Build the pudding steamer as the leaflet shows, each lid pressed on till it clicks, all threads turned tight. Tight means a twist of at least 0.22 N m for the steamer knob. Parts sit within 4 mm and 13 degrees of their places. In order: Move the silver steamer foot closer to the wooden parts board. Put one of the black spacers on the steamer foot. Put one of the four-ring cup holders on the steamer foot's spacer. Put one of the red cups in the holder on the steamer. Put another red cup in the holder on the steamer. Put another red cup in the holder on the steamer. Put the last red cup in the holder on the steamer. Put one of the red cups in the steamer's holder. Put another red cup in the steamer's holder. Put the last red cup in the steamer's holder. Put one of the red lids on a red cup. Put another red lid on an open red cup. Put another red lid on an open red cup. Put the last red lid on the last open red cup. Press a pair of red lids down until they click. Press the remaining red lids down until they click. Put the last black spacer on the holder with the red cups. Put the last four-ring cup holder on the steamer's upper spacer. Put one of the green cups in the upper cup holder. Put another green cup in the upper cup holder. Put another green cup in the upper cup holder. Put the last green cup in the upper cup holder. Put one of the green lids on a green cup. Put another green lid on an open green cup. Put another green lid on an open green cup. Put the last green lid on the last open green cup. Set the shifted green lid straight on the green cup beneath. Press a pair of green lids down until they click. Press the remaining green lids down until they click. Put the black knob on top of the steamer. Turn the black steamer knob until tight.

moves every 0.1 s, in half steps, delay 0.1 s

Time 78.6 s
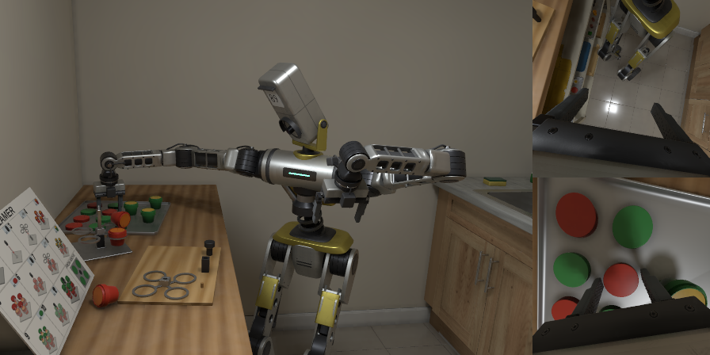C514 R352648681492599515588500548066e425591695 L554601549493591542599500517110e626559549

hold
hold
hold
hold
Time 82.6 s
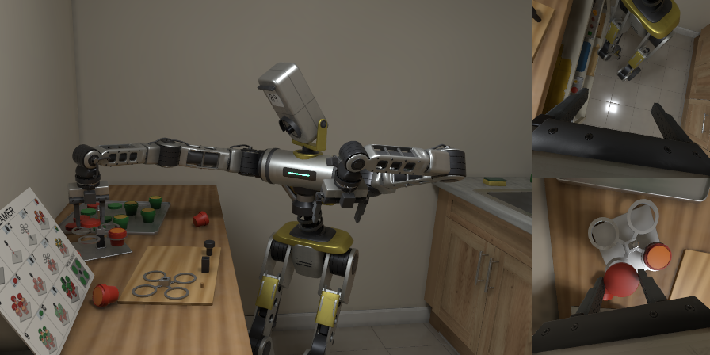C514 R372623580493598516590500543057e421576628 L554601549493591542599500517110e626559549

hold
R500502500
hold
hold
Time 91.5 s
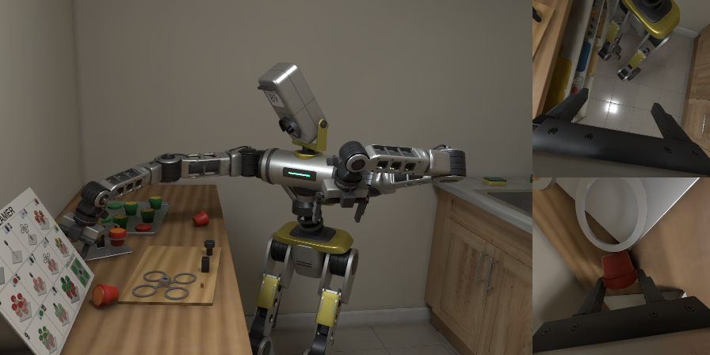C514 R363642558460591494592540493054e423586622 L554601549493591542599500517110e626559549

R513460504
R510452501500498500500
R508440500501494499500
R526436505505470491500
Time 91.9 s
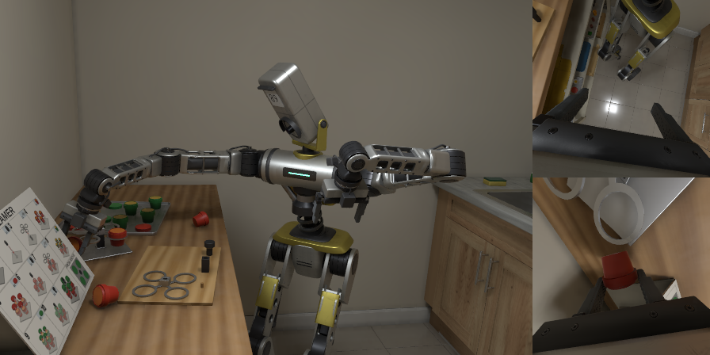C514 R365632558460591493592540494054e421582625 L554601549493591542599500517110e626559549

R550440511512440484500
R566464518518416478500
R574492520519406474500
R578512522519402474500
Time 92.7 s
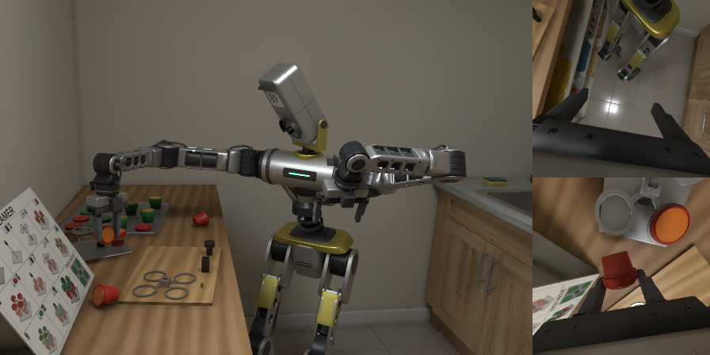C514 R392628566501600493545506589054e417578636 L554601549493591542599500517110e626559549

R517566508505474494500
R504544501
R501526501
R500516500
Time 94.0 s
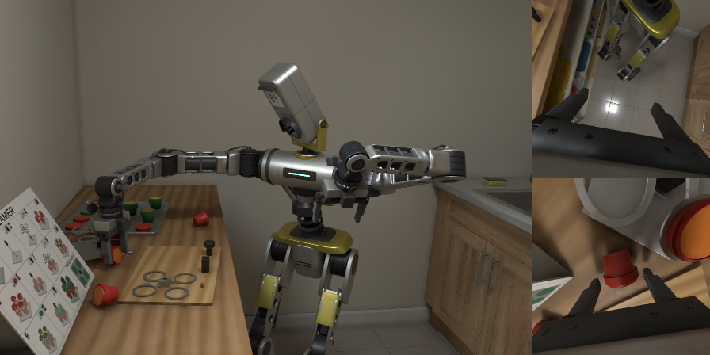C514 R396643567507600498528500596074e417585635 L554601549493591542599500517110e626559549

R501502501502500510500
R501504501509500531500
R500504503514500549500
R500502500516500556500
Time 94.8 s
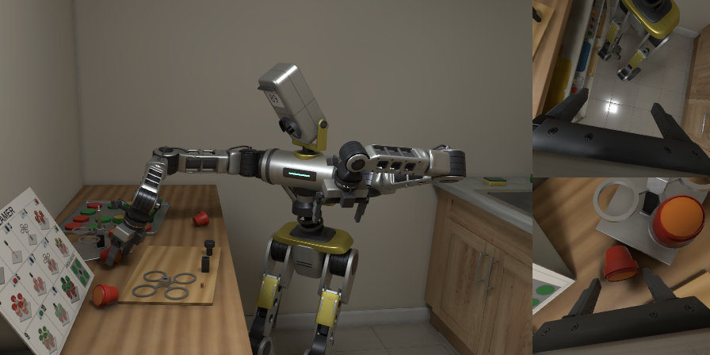C514 R395644567451586514528500596074e419582631 L554601549493591542599500517110e626559549

R496498502514500549500
R497498500508500527500
R499498501503500508500
R499500501
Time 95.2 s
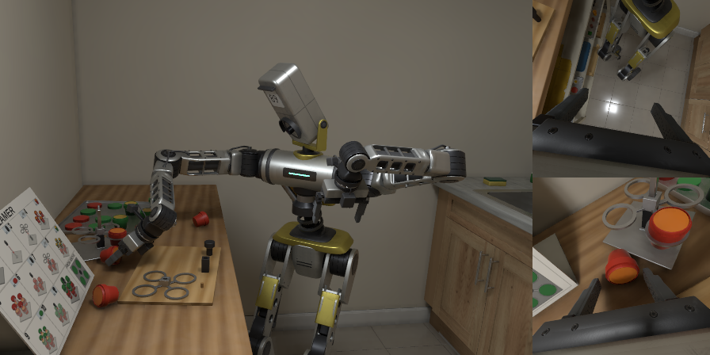C514 R395643567430568520528501596074e422583624 L554601549493591542599500517110e626559549

hold
hold
hold
R495500506501492499500
R492500512501486499500
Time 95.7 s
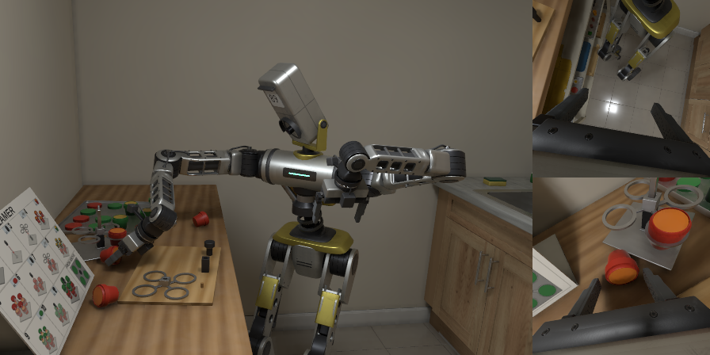C514 R395643567430568520528500596074e422583624 L554601549493591542599500517110e626559549

R493498510
hold
hold
hold
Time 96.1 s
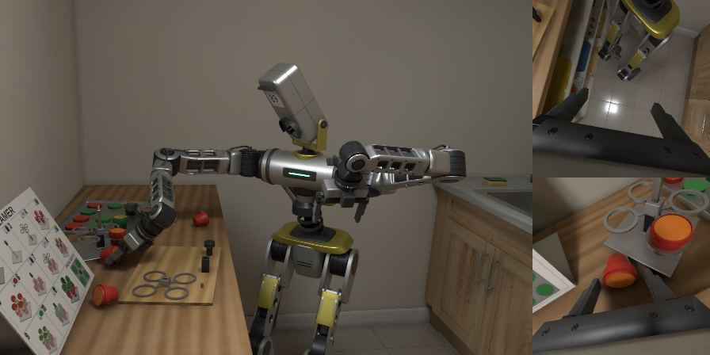C514 R394643569429568517522500597074e420583627 L554601549493591542599500517110e626559549

R500502500500500500478
hold
R500500500
hold
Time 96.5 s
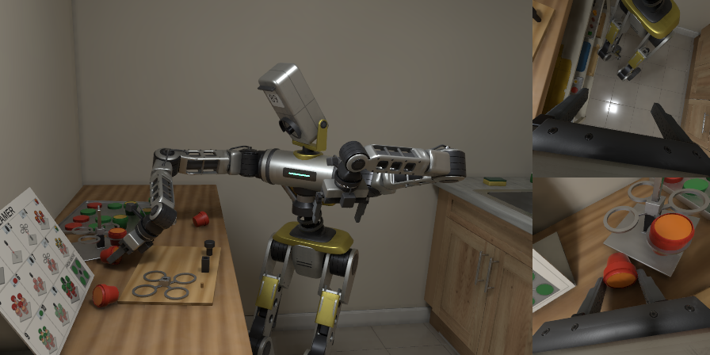C514 R394643569429568517522500597054e420583627 L554601549493591542599500517110e626559549

R500494500
R500472500e500480503
R500444500
R502416504497502497500
R503402511496504493500
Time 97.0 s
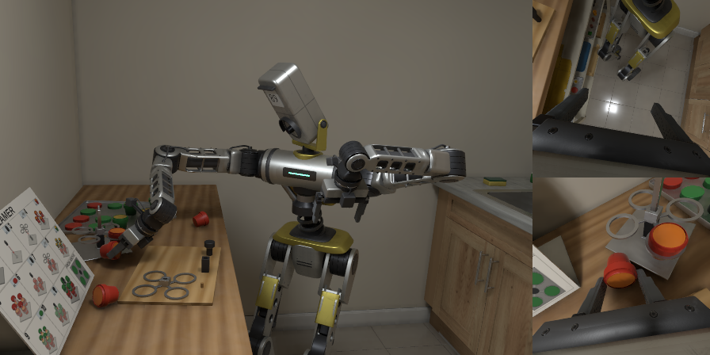C514 R394637569429568516522500598054e420579628 L554601549493591542599500517110e626559549

R507398531492512482500
R513404553488520469500
R518418574482528455500
R518434591476534444500
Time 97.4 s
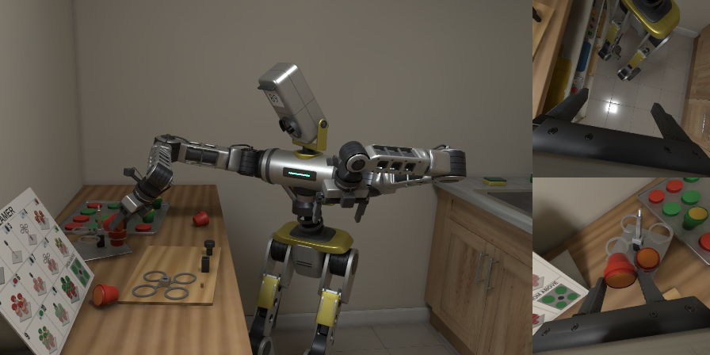C514 R395617575440578517530502595054e418572637 L554601549493591542599500517110e626559549

R507448600471540440500
R490460601469542443500
R465474596467542450500
R443486587466542457500
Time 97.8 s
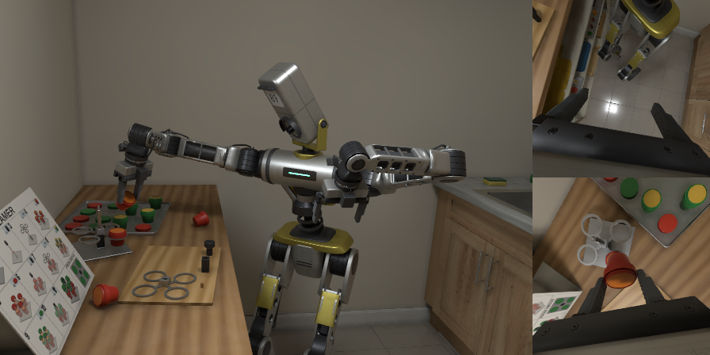C514 R397605596480598509556503583054e415573659 L554601549493591542599500517110e626559549

R429494579466542463500
R419502569466540468500
R409514538467540471500
R402524502467540474500
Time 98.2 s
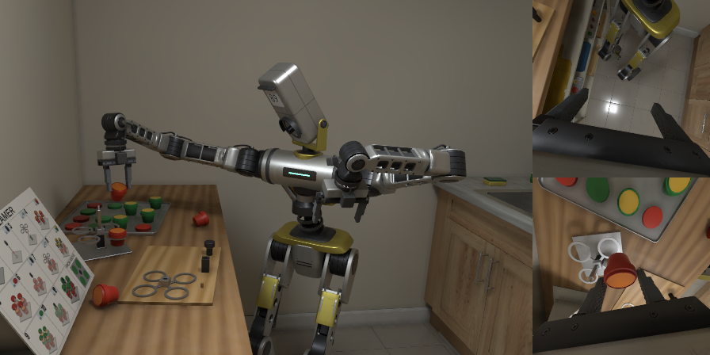C514 R383603613509599485579502562054e417579674 L554601549493591542599500517110e626559549

R410532462471534481500
R423536436478526488500e492484418
R443544427483518492500
R455550431487514496500
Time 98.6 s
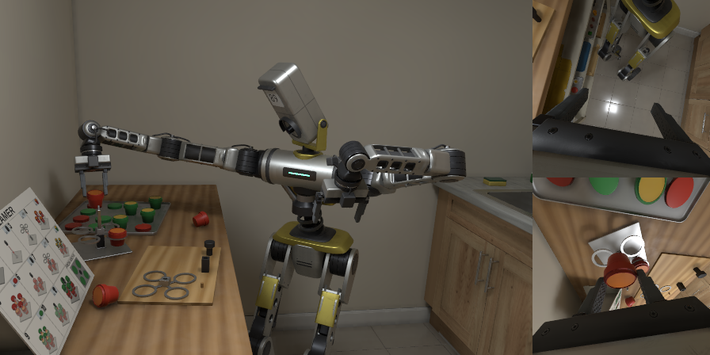C514 R364610608518591461591500540054e415578664 L554601549493591542599500517110e626559549

R476556450493508499500
R496552469
R504536487
R503518494
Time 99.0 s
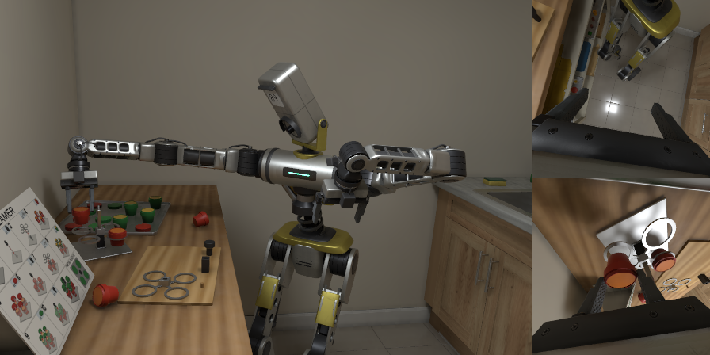C514 R358620597517587454594500534054e415580652 L554601549493591542599500517110e626559549

hold
R501502499
hold
hold
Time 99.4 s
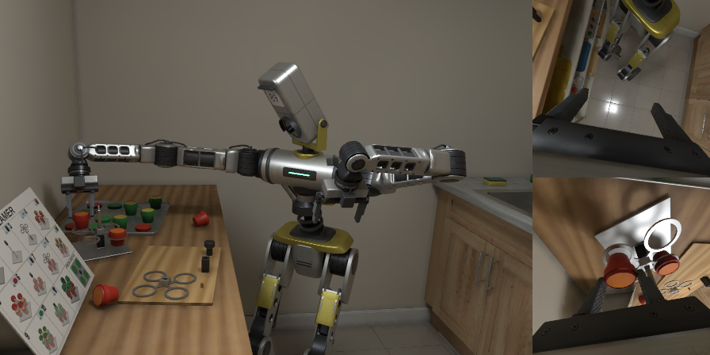C514 R359623597517587454594500535054e415581652 L554601549493591542599500517110e626559549

hold
R501516501
R503532503
R501536501
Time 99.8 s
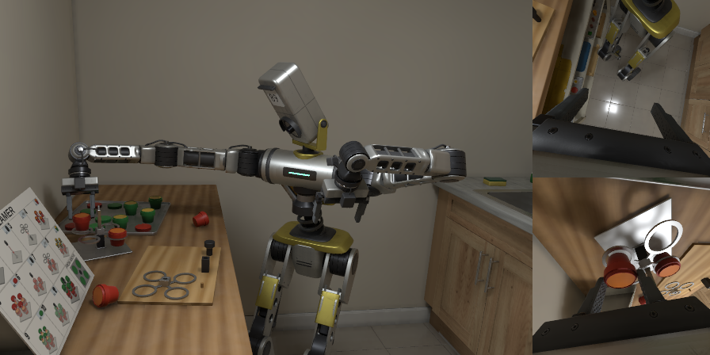C514 R359625597517588455594500535054e415582653 L554601549493591542599500517110e626559549

R500530500
R500522500
R500516500
hold
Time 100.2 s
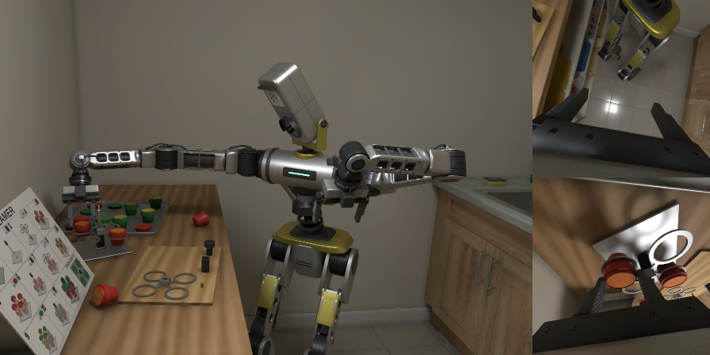C514 R359631597517587455594500535054e414584654 L554601549493591542599500517110e626559549

R500502500
hold
hold
R500500500500502500518
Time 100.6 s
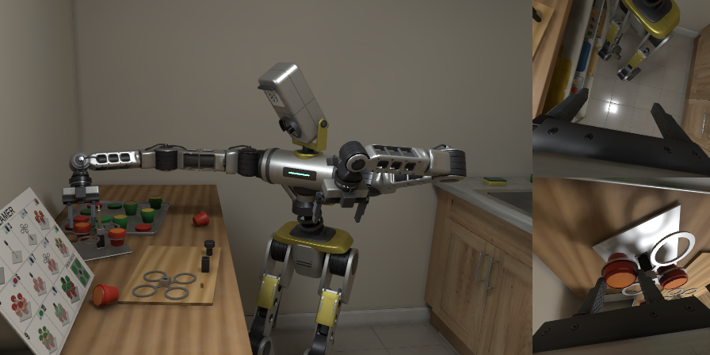C514 R359632597517587455594500535054e414585654 L554601549493591542599500517110e626559549

hold
R500500500500500500500
hold
R500496500
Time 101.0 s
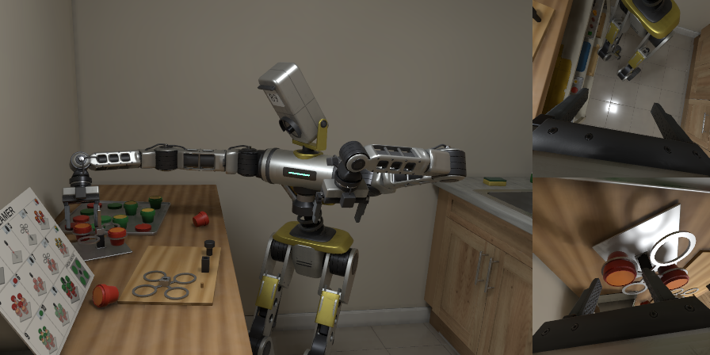C514 R359632597517587454594500534072e414585655 L554601549493591542599500517110e626559549

R500476500
R500450500
R501426499
R501412499
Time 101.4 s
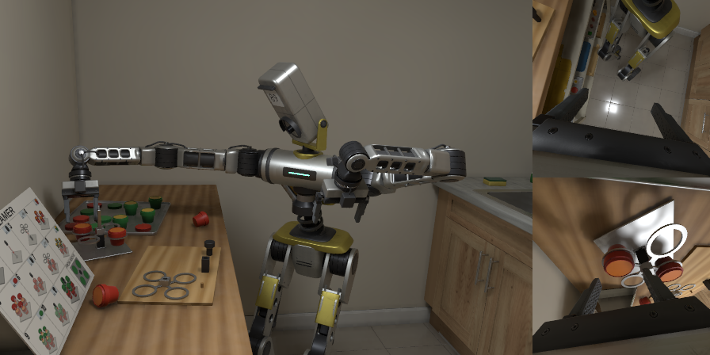C514 R359625597517587454594500534072e414583654 L554601549493591542599500517110e626559549

R503404500
R508408500503498500500
R525432499507496504500
R544462500513494507500
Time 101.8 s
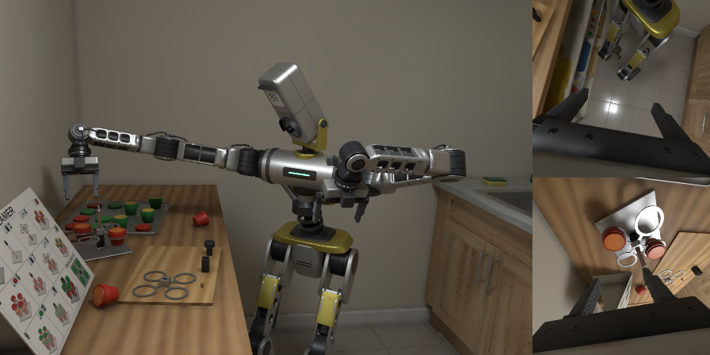C514 R360605597517588456594500535072e415574649 L554601549493591542599500517110e626559549

R551478504513492507500
R561484500514490508500
R581498499520490511500
R596510500526488513500e503504544
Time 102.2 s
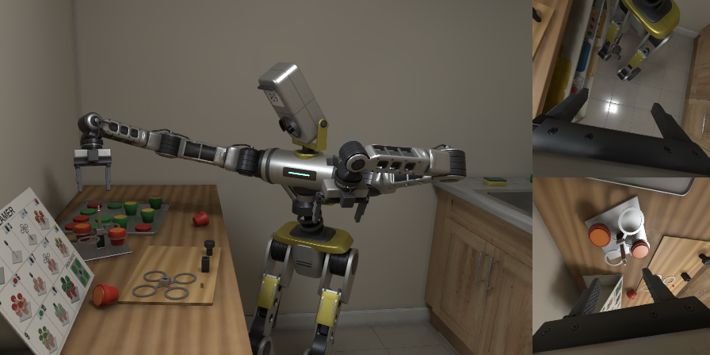C514 R375601597512594469591502541072e415574663 L554601549493591542599500517110e626559549

R606514501530484515500
R615514501530482515500
R616516499530482515500
R616514499530484515500
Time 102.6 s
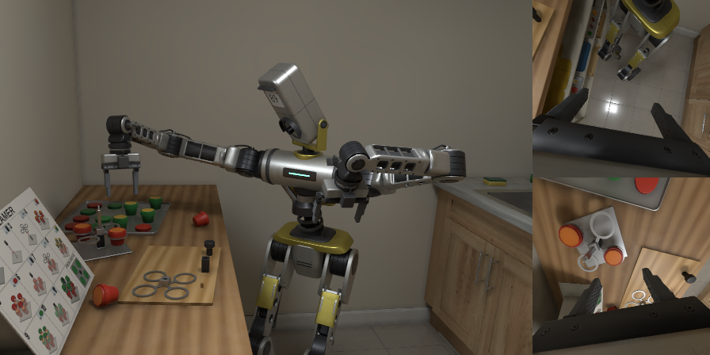C514 R395604597504599487586503550072e416575667 L554601549493591542599500517110e626559549

R613514499532484516500
R608512500530484515500
R586510499523486511500e502476463
R561506500516490507500e503474470
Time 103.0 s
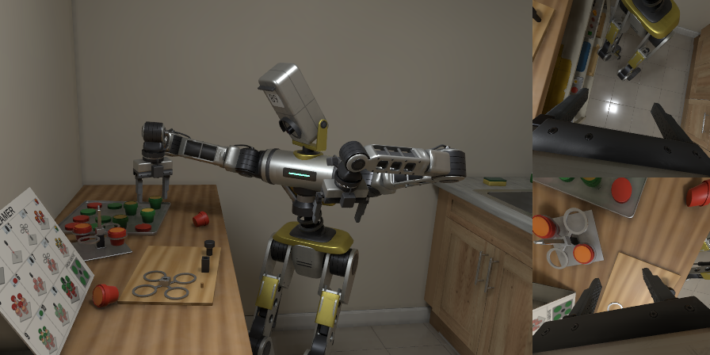C514 R418606597492599509580501560072e416573662 L554601549493591542599500517110e626559549

R533502500509494503500
hold
R501502499501500499500
hold
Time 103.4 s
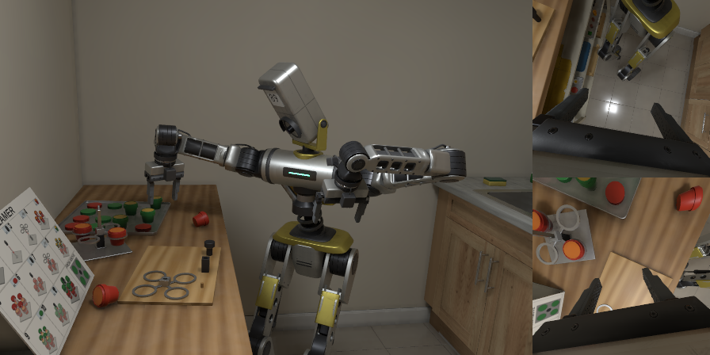C514 R424607597489598514578500562072e416569658 L554601549493591542599500517110e626559549

R500500500
B500500496
B500500490
B500500482
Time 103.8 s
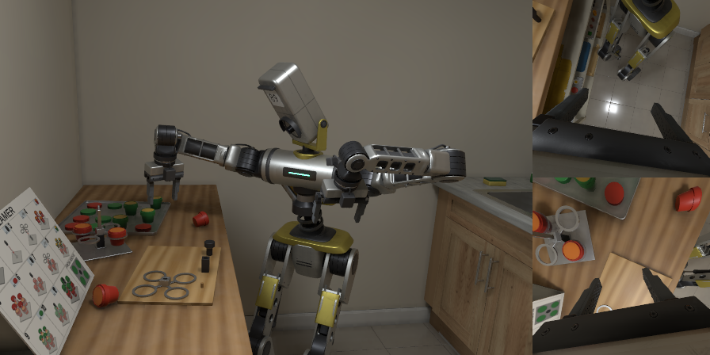C514 R423607598490598514579500562072e416569659 L553601549493591542599500516110e625559549

B500500474
R499500501 B500500466
B500500459
B500500453
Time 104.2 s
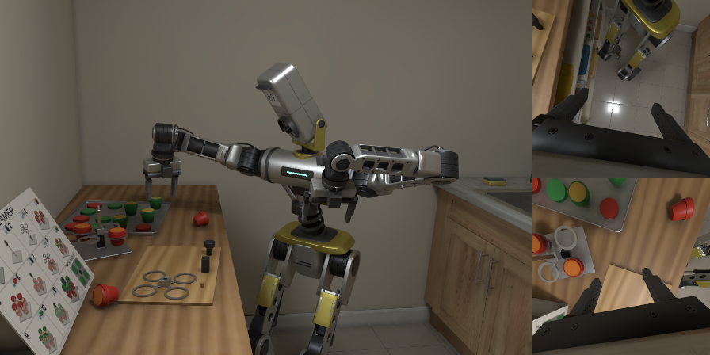C514 R419607610491598515584500554072e418569672 L544601549498591542600500506110e615559541

L497500500 B500500446
B500500440
B500500435
R500500503 B500500431
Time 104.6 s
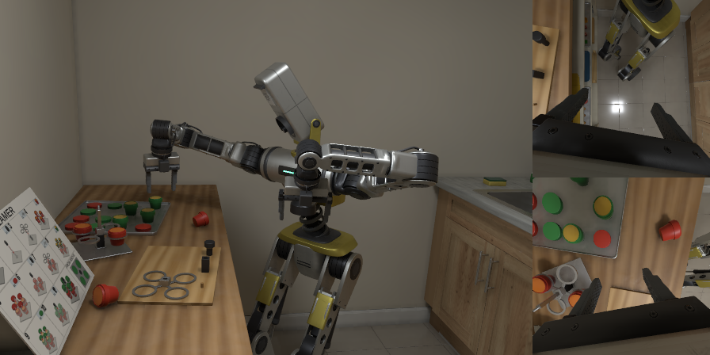C514 R416607629493599516591500540072e423569688 L529601550504591542600500491110e601559533

B500500426
B500500422
B500500419
B500500417
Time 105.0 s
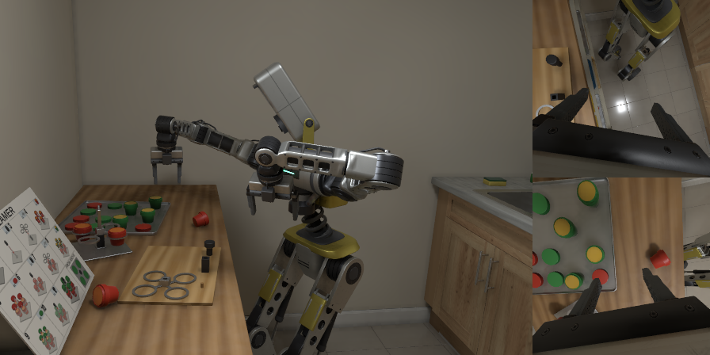C514 R416607658497599517598500519072e435570713 L509601556513591540595500469110e576559523

B500500416
B500500415
B500500414
B500500415
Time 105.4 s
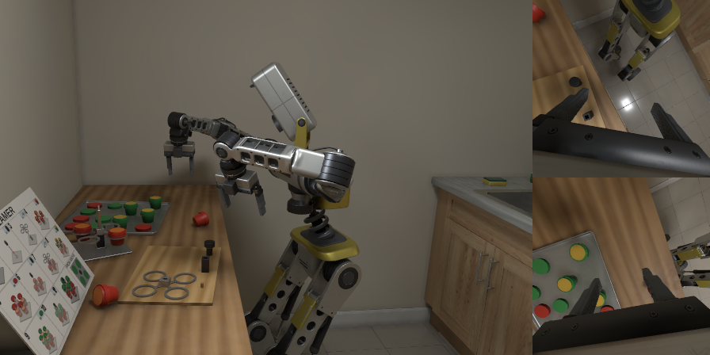C514 R423607690501599517600500494072e456570738 L488601567523591536585500447110e545559519

B500500416
B500500419
B500500421
B500500424
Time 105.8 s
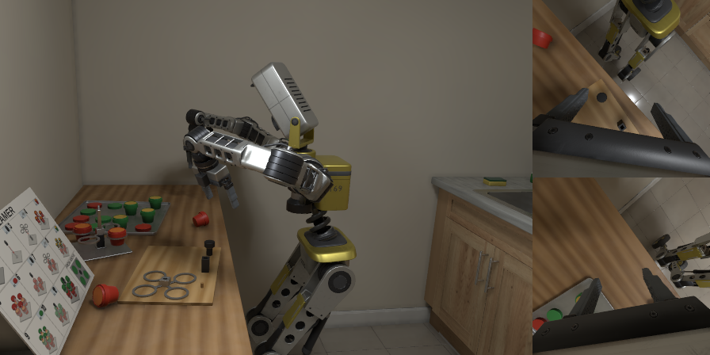C514 R438607718506599516595500470072e482570757 L471601584531591529569500428110e514559523

B500500428
B500500433
B500500438
B500500444
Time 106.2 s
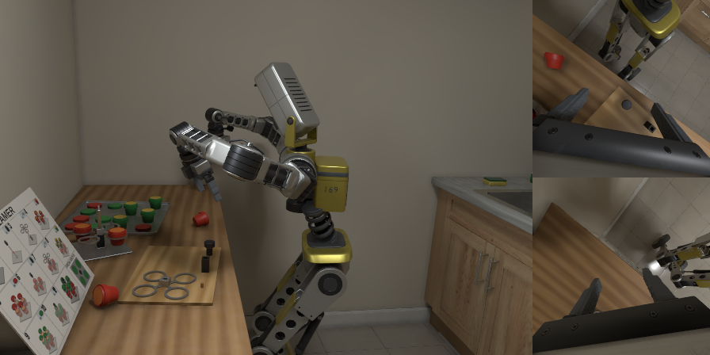C514 R456607739509599515587500451072e508570768 L460601600536591522552500415110e489559532

R499500499 B500500450
B500500456
B500500463
L501500499 B500500471
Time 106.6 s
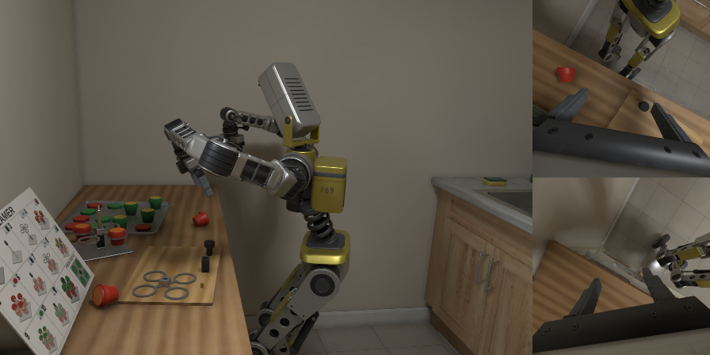C514 R471607750511599513579500439072e527569772 L455601613539591516540500408110e473559542

B500500478
R499500499 B500500486
L499500499 B500500493
R499500499
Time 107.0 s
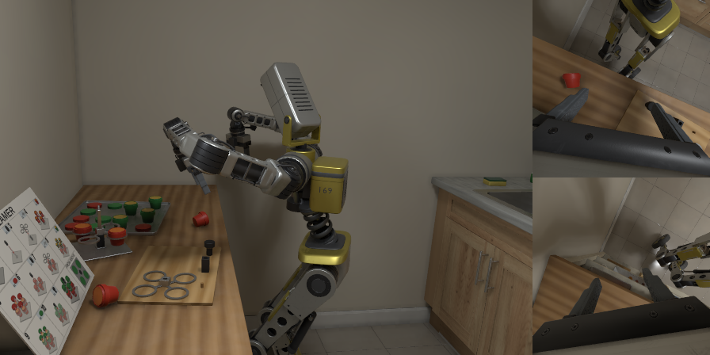C514 R477607754512599513575500434072e536569773 L453601618540591514534500406110e466559547

hold
hold
hold
L501512520495496511464
L501526545487494523500
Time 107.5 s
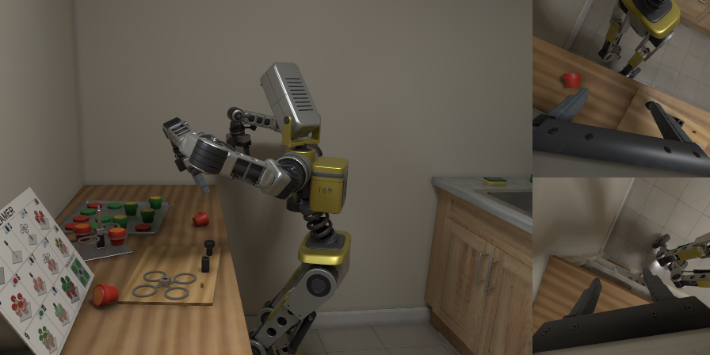C514 R477607754512598513575500434072e536569773 L453601618540591514534500406110e466559547

L502540571480490536500
L501550586476488546500e472444589
L501556595475486550500e473434620
L502554598473486552500e479434648
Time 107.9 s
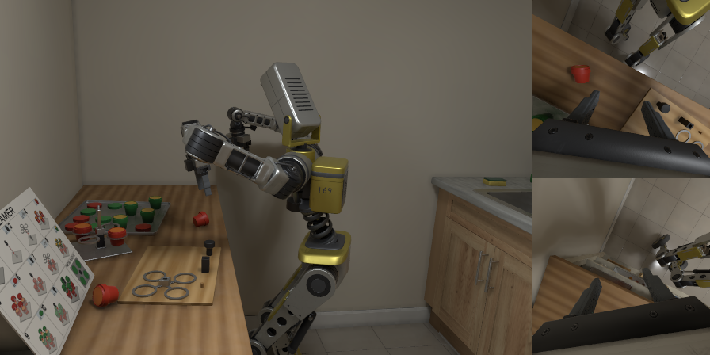C514 R477607754512598513575500434072e536569773 L453609631516599503541496409074e461551559

L503554599473486552500e491442673
L503552599475486553500
L501550595475486553500
L503548585477486547500
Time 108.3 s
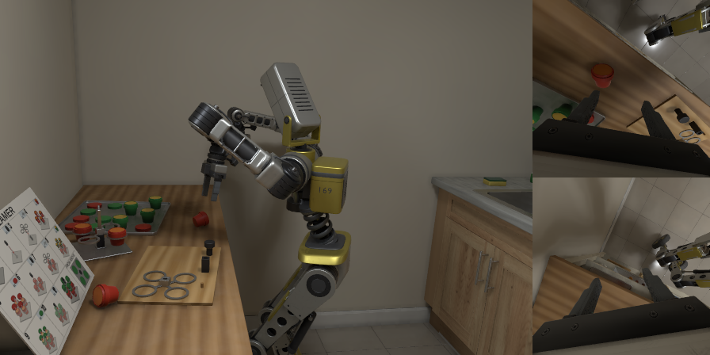C514 R477607754512598513575500434072e536569772 L454620652479596483551496414074e459539594

L503548558484490532500
L501546528493496516500
L497530506
L497514500
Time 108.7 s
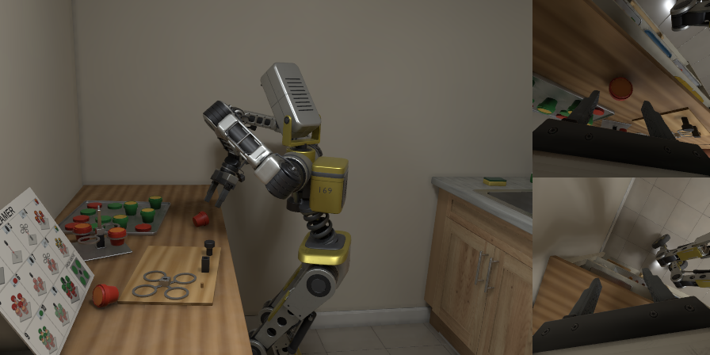C514 R477607754512598513575500434072e536569772 L455631664458586470558499418074e465542623

L499506499
hold
hold
hold
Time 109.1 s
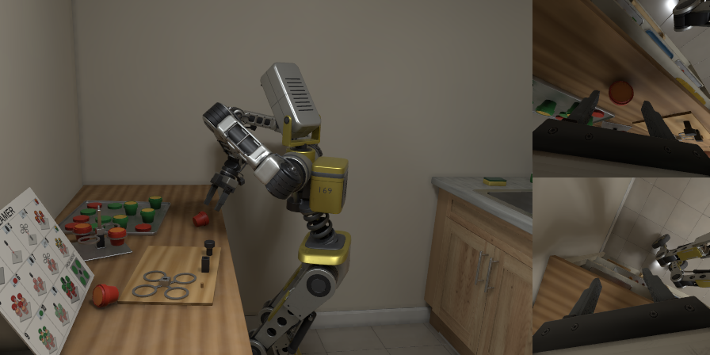C514 R477607754512598513575500434072e536569772 L454633664458586470558500418074e464543623

L493514496
L484528491
L481536488e492514503
L483538486e493514504
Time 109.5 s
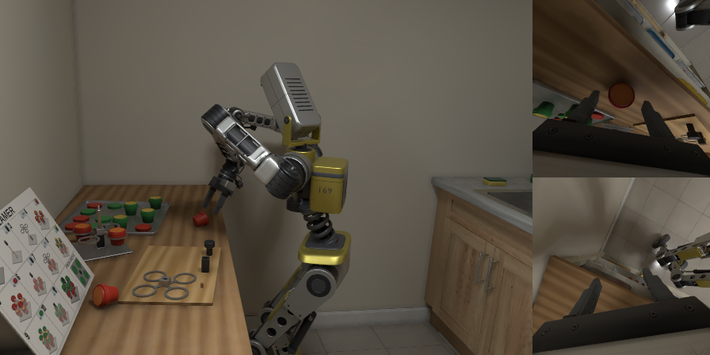C514 R477607754512598513575500434072e536569772 L452637663458586470558500418074e463545624

L483536486
L486532489
L491518495
L497506497
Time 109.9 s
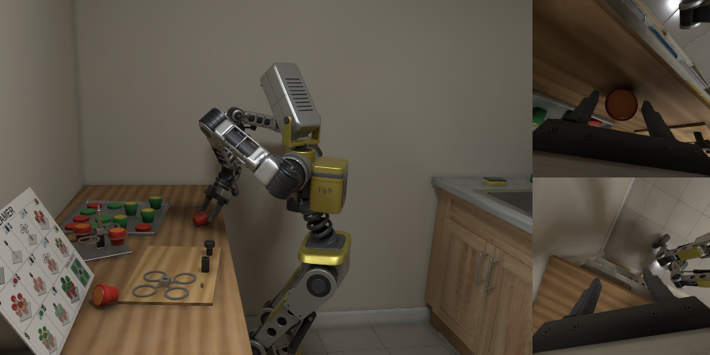C514 R477607754512598513575500434072e536570772 L449644660458586470558500418074e461548624

hold
hold
L500500500500500500478
hold
hold
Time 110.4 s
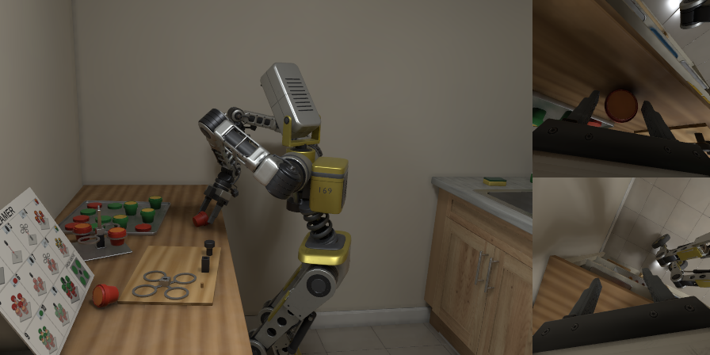C514 R477607754512598513575500434072e536569772 L449644660458586470558500418072e461548624

hold
L499496499
L493476493503496500500
L484454482510490498500
L460444457523480496500
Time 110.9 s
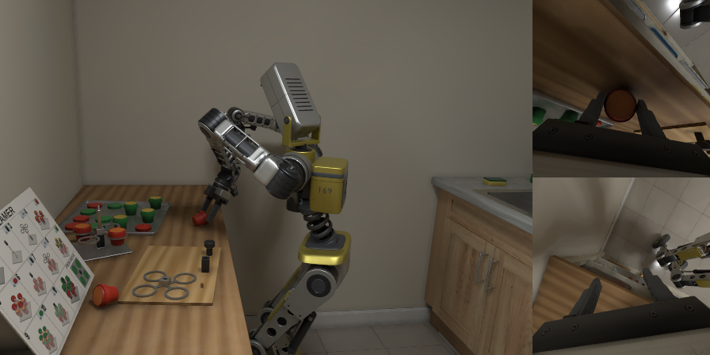C514 R477607754512598513575500434072e536570772 L448642660458586471558501419054e461547622

L437446433534470493500
L425448419539462493500
L424448417542460493500
L424446420542462493500e505524334
